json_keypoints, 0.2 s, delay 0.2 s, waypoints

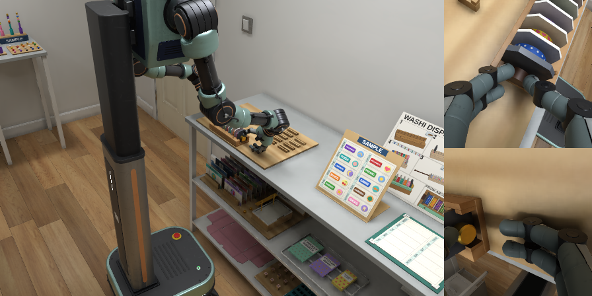R 439 -76 24, -5 54 -84, 10 -83 -55, 45, tips 0 -71 143, 12 -9 133, -12 -8 133. L 404 190 56, 14 -63 -76, -83 -49 25, 13, tips 0 14 146, 12 -12 149, -12 -22 147. Base. Camera -451 -1199 943, 46 70 -55, 85 -52 4
{"right": {"points": [445.3, -141.3, 124.4, 435.9, -49.0, 41.6, 442.1, -103.3, 6.0], "thumb": [0.0, -70.7, 143.2], "index": [11.5, -8.5, 132.8], "middle": [-11.5, -8.1, 132.5]}, "left": {"points": [386.8, 265.9, 146.8, 389.8, 181.7, 59.8, 417.6, 198.0, 51.4], "thumb": [0.0, 13.7, 146.4], "index": [11.5, -11.8, 148.9], "middle": [-11.5, -21.8, 146.5]}, "base": [0.0, 0.0, 0.000]}

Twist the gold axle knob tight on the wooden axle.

{"right": {"points": [446.5, -139.2, 119.9, 437.8, -56.2, 30.6, 441.9, -95.1, 6.0], "thumb": [0.0, -49.8, 147.0], "index": [11.5, -7.5, 133.8], "middle": [-11.5, -8.0, 132.5]}, "left": {"points": [386.0, 262.1, 137.2, 389.3, 178.3, 50.0, 414.7, 193.5, 41.7], "thumb": [0.0, 12.1, 145.8], "index": [11.5, -12.1, 144.1], "middle": [-11.5, -21.4, 146.4]}}
